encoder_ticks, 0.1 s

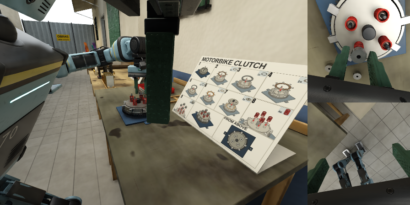R joints 160 65 -91 111 -61 114 -107, 398 -338 253, 0 0 -100, -35 -94 0, 110. L joints 126 55 -79 111 98 -103 -48, 477 273 100, 0 0 -100, -96 27 1, 32. Torso joints 335. Base. Camera 389 -398 307, 21 91 -36, 98 -22 1
3871,2782,1009,3309,1352,3347,832,110,3484,2672,1147,3310,3159,880,1499,32,335,0,0,2048

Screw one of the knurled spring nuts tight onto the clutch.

3868,2784,1007,3312,1351,3344,832,110,3496,2676,1124,3310,3163,894,1820,32,337,0,0,2048
